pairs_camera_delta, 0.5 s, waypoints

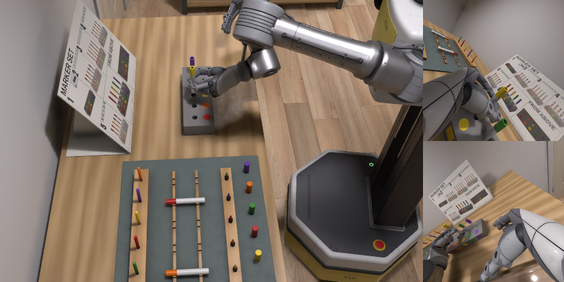R 101 -387 1589, -10 97 -23, -88 2 47, 104, tips 9 -10 133, 25 112 135, 6 113 135, -11 113 131. L -62 -192 1462, -89 -12 44, 38 -73 57, 2, tips 18 -38 122, 19 -64 124, 7 -48 70, -11 -45 62. Base. Camera 1145, 0 -62 -78

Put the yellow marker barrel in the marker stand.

R: position x=+0 y=+0 z=+0 rotation rx=+0.1 ry=+0.0 rz=+0.0 index index_x=+0 index_y=+0 index_z=+0 middle middle_x=+0 middle_y=+0 middle_z=+0 ring ring_x=+0 ring_y=+0 ring_z=+0 | L: position x=+0 y=+9 z=+11 grip=-2 thumb thumb_x=-1 thumb_y=-5 thumb_z=-2 index index_x=+0 index_y=+4 index_z=-2 middle middle_x=+0 middle_y=+0 middle_z=+1 ring ring_x=+0 ring_y=+0 ring_z=+0 | base forward=+0 left=+0 turn_left=+0.0
